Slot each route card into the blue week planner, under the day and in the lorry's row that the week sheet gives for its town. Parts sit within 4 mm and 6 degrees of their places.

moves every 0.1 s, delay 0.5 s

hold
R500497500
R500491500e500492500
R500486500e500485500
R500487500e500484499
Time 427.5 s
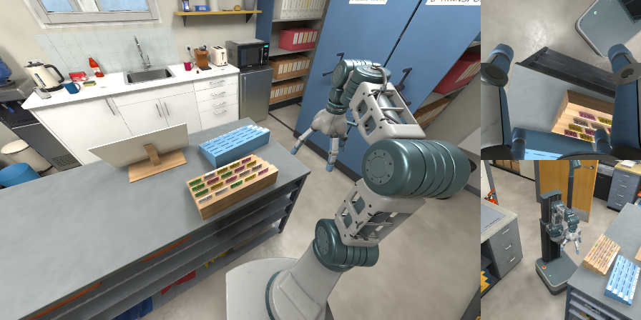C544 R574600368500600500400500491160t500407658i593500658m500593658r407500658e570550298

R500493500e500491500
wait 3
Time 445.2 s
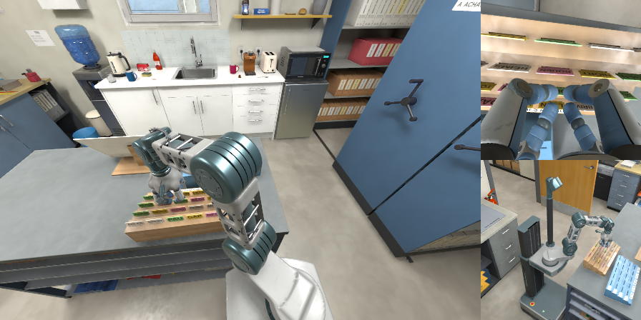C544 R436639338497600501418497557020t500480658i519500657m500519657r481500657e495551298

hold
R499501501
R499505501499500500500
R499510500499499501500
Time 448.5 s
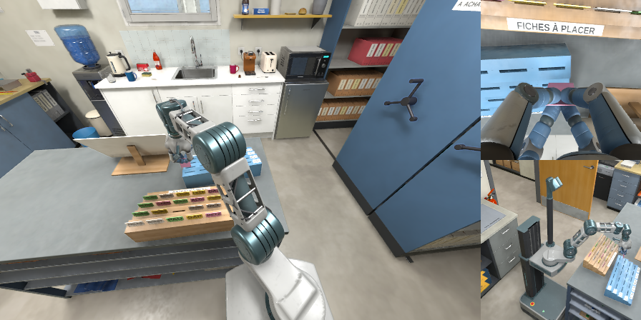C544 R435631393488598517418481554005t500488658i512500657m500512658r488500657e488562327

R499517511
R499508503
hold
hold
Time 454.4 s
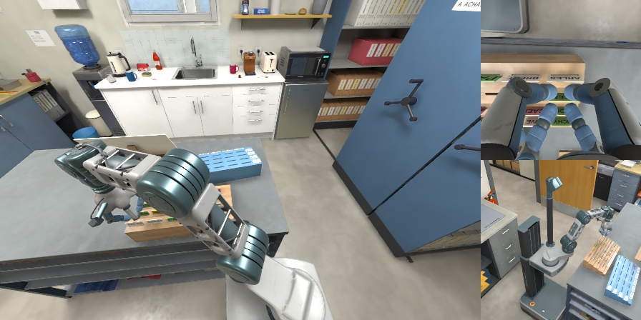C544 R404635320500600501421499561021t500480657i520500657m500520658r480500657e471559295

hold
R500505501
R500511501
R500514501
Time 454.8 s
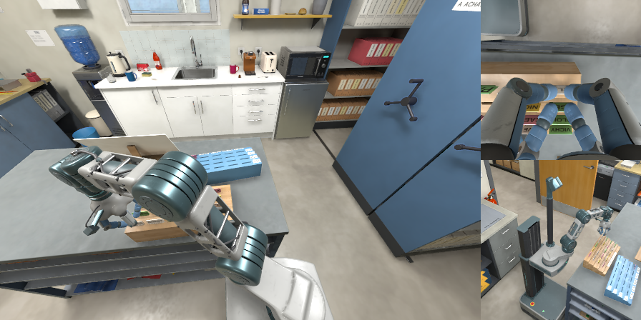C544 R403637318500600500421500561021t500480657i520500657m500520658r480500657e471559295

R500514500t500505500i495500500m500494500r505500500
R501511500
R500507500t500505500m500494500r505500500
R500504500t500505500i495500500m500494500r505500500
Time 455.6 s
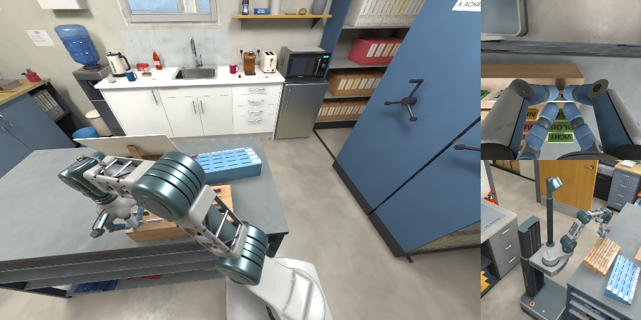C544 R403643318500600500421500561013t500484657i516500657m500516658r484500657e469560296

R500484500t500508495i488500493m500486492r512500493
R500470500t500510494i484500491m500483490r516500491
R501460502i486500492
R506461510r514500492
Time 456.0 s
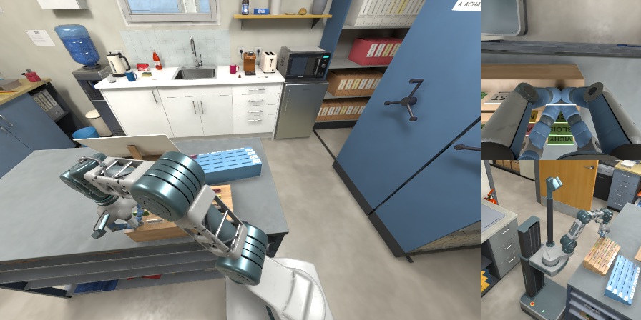C544 R403644318500600500421500561005t500488658i513500658m500512659r487500658e469560296

R513469521
R521481536501499500500
R527491546502499500500
R530498549502498500500
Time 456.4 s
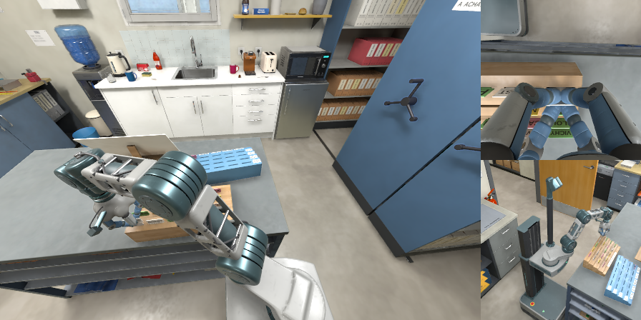C544 R403635318499600500421499561003t500489657i511500657m500511657r489500657e471558295

R530502550502498501500
R530505550502499501500
R530506550502499500500
R529505549503499500500
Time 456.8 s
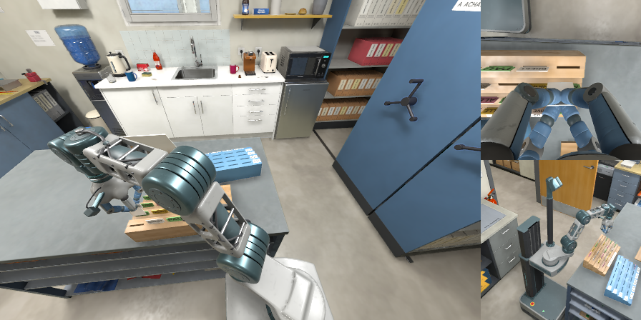C544 R409624329499600501420499560003t500489657i511500657m500511657r489500657e477557300

R529505550503499501500
R530505550502498501500
R530505550502498501500
R530505549502499501500
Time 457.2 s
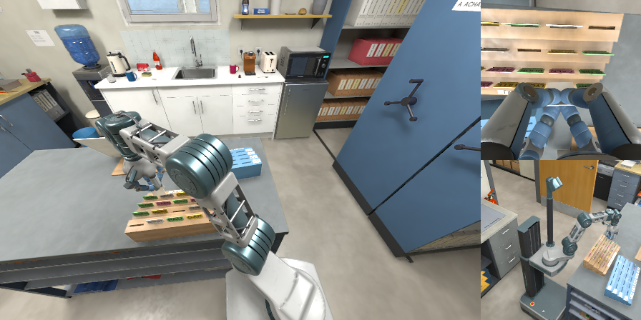C544 R422625350498600503419496559003t500489657i511500657m500511657r489500657e483557308

R529505549503499501500
R529505550
R530505550502499500500
R530505550502498501500
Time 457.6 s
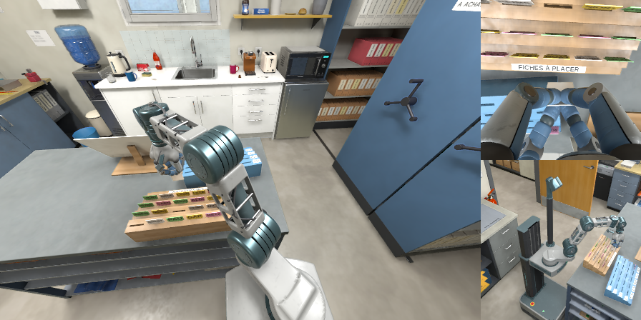C544 R434627371497600506418494556003t500489657i511500657m500511657r489500657e489558318

R530505549503498501500
R530507549503499501500
R528510548
R525518543
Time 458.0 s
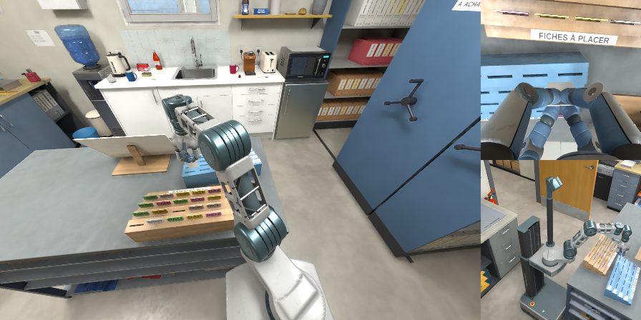C544 R447630392496600509417492555003t500489657i511500657m500511657r489500657e493562330

R521524536
R512524522
R506518510
R501510502
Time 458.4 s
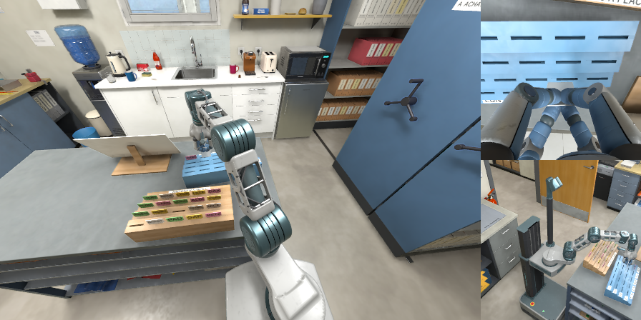C544 R459632413495599512416489553003t500489657i511500657m500511657r489500657e497570343

hold
hold
hold
R499502500
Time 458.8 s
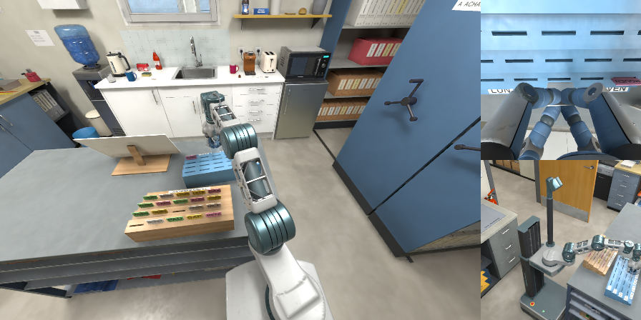C544 R466641425495599512416489553003t500489657i511500657m500511657r489500657e499578351

R498505501
R498505501
R499504500
R500505500
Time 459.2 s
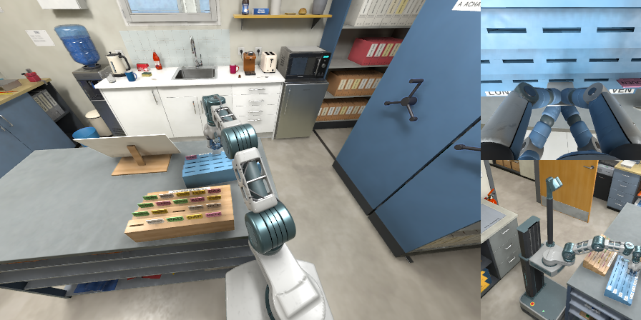C544 R467643426494599512416489553003t500489657i511500657m500511657r489500657e499578352

R500507500
R500509502
R499511503
R499513504
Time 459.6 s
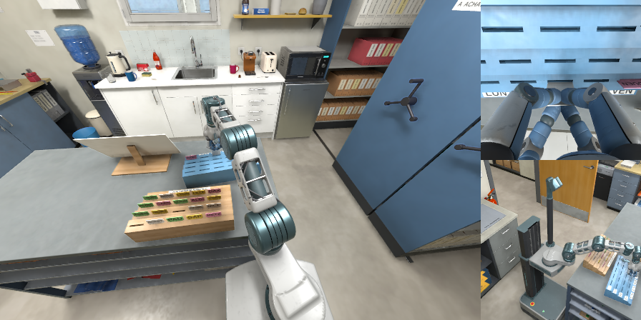C544 R466645426494599512416489553003t500489657i511500657m500511657r489500657e499579352

R499515503
R499516502
R500514501
R500510500
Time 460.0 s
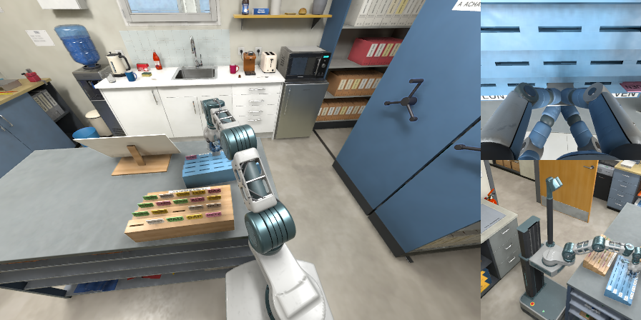C544 R466649427494599512416489553003t500489657i511500657m500511657r489500657e499580353

R500507500
hold
hold
R500500501t500506497i489500494m500488494r511500494
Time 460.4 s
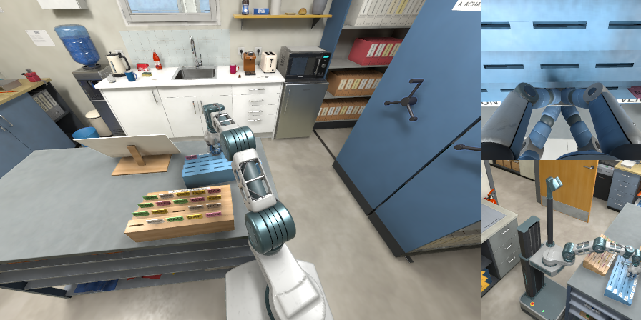C544 R465655427494599512416489553003t500489657i511500657m500511657r489500657e498582354

Rt500502499i496500498m500496498r504500498
R500499500t500499500i501500500m500501500r499500500
R500497500t500497500i503500500m500503500r497500500
R500493500t500495500i505500500m500505500r495500500
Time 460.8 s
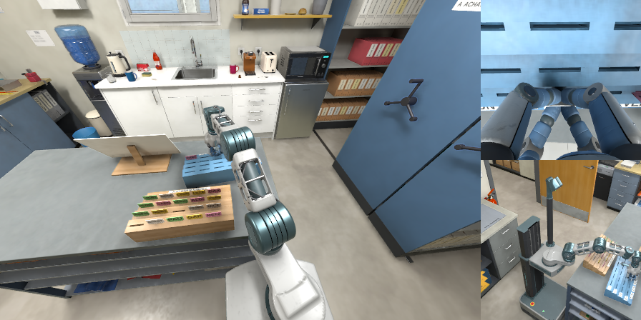C544 R465657427495599512416489553003t500489657i511500657m500511657r489500657e498582354

R500487499t500492500i508500500m500509499r493500500
R498481493
R494478486t500497500i504500500m500504499
R488479472i501500500m500501500
R483483460498501499500
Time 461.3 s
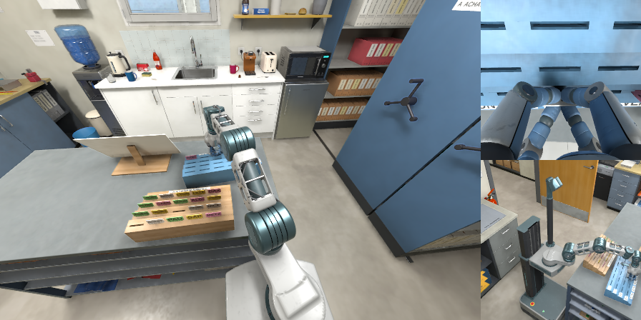C544 R465655427494599512416489553009t500486657i514500657m500514658r486500657e498582354

R480487453t500500501
R479491451498501499500e490475465
R481493450497502499500e490478466
R480494450497502499500
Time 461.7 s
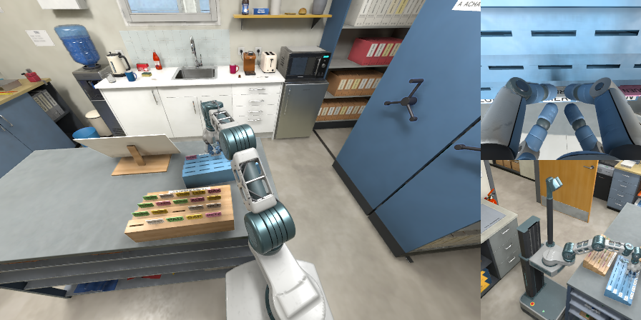C544 R463647421494599512416488553022t500480657i520500657m500520657r480500657e498575348

R480494451498501499500
R480494451498501499500
R479494450497501499500
R479494451497501499500
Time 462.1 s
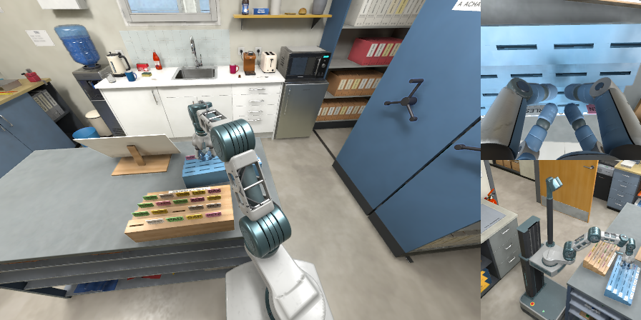C544 R454643401495599510417491555022t500480658i520500657m500520657r480500657e494564334

R480494451497502499500
R480494451497502499500
R480494450
R480494451498501499500
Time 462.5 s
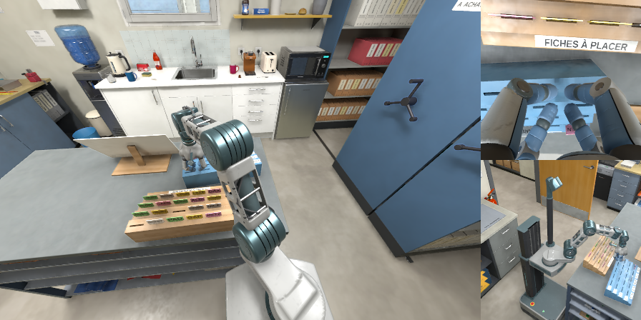C544 R446641380497600508418493557022t500480658i520500657m500520657r480500657e492558321

R479494451497501499500
R479494451497501499500
R480495451498501499500
R480495451498502499500
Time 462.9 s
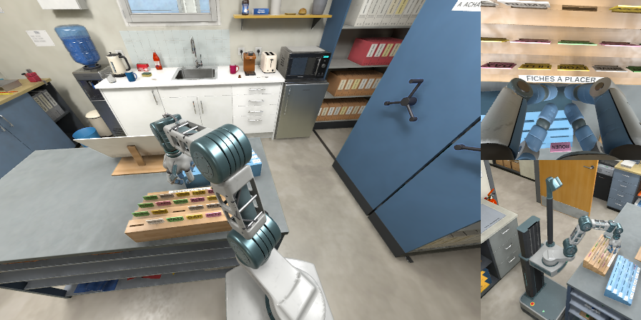C544 R437638360498600505419496559022t500480658i520500657m500520657r480500657e491555310

R481498454
R483501460
R488504471
R494506483
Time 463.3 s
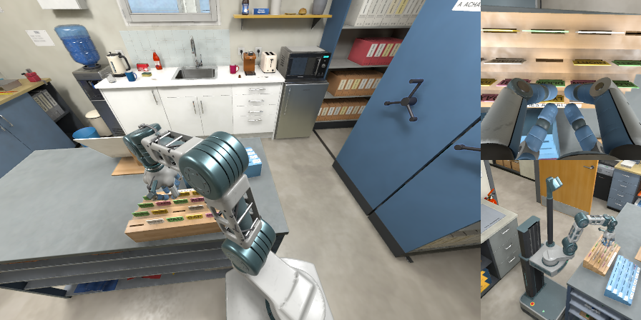C544 R429636339499600502420498560022t500480658i520500657m500520657r480500657e488553300

R498505494
hold
hold
hold
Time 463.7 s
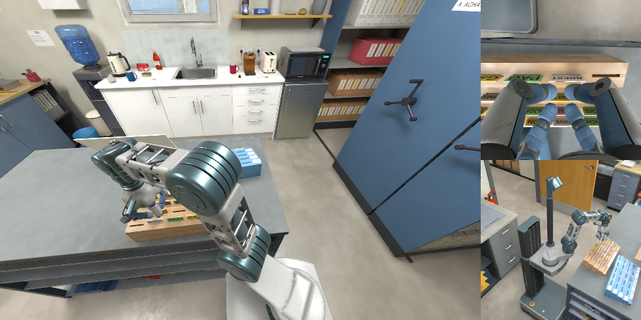C544 R422636322500600501421499561022t500480658i520500657m500520657r480500657e486553294

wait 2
R500505500
R500511500
R500515500
R501515500t500506499i496500500m500495500r505500500
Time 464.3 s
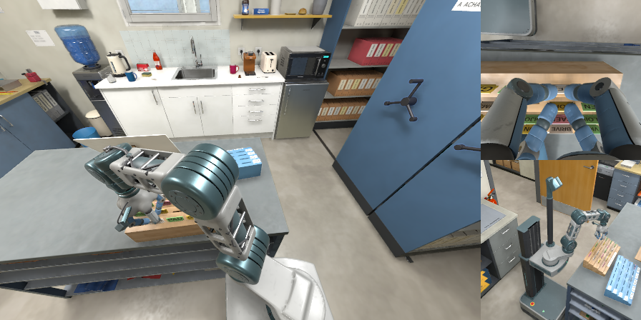C544 R421637320500600500421500561022t500480658i520500657m500520657r480500657e485553293

R501511500
R500507500t500505500i496500500r505500500
Rt500504500i496500500m500495500r505500500
R500502500t500504500i496500500m500495500r505500500
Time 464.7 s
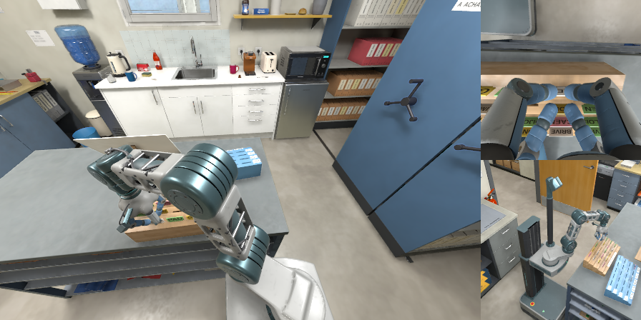C544 R421641321500600500421500561022t500480658i520500657m500520657r480500657e484553293

Rt500505500i496500500m500495500r505500500
R500500500t500499500i496500500m500495500r501500500
R500493500i495500500m500500499r500500499
R500485500t500504499i498500499m500496498r505500498
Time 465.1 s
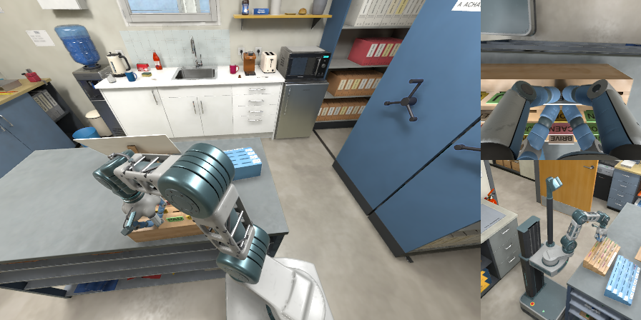C544 R421644321500600500421500561010t500486657i516500657m500515657r485500658e483553294

R500473500t500509497i493500496m500491495r511500495
R501466501t500512495i488500492m500485492r516500492
R506468507t500511494i485500491m500484491r517500491
R512476515i486500492
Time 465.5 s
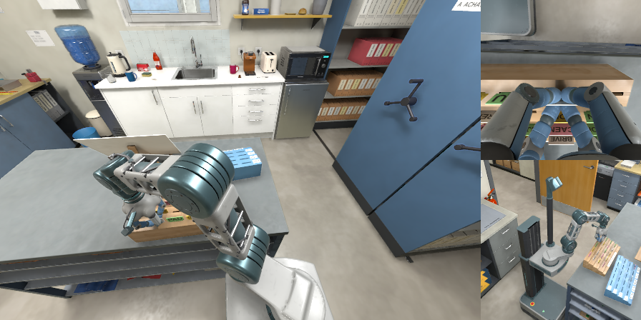C544 R421644320500600500421500561007t500487658i513500658m500512658r487500658e484553294

R522485528499499500500
R529491539499498500500
R534497544
R534500545500498500500
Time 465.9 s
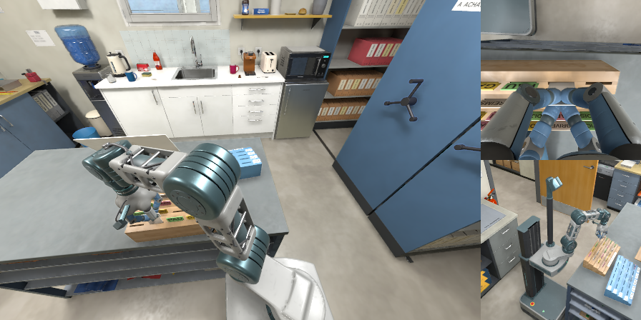C544 R422631322500600501421499561003t500489658i511500657m500511657r489500658e487552293

R534501545
R535502545
R535502545501499499500
R534502545501498500500
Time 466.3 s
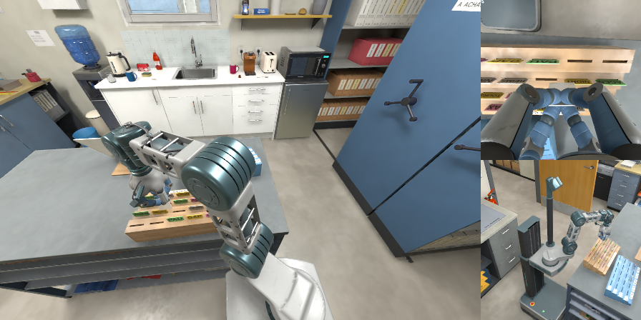C544 R433627336500600500420500560003t500489657i511500657m500511657r489500658e494551298

R534502544500498500500
R534502545500498500500
R534502545
R534502545501499500500
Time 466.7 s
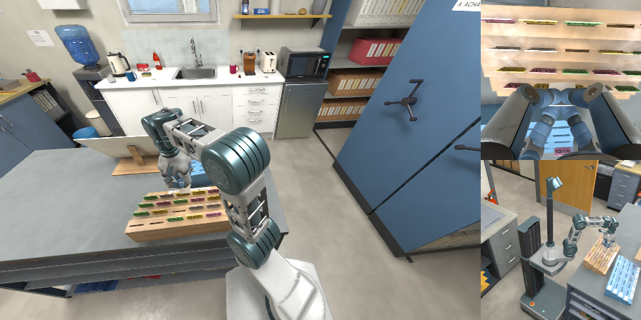C544 R447628355500600500419500558003t500489657i511500657m500511657r489500658e499552306

R535502544501499500500
R534502544500498500500
R534503544
R534504545501499500500
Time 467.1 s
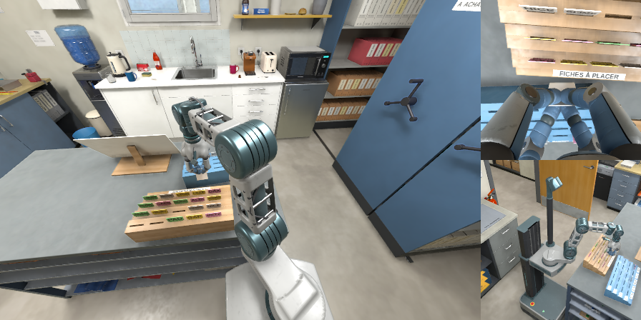C544 R462628374499600500417500556003t500489657i511500657m500511657r489500658e504553316

R532507542501499500500
R528510536
R519512525
R510511514i487499492m499486492r516499491
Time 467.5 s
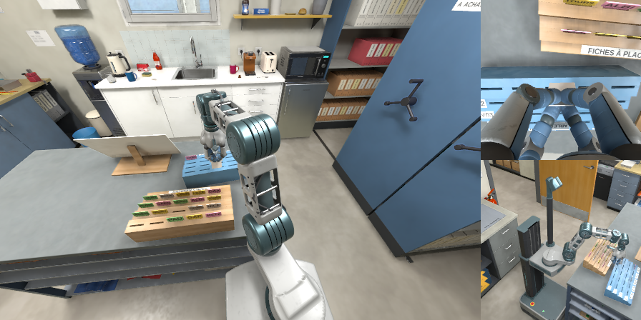C544 R476629392499600499416500554003t500489657i511500657m500511657r489500658e508557328

R503507505
hold
hold
hold
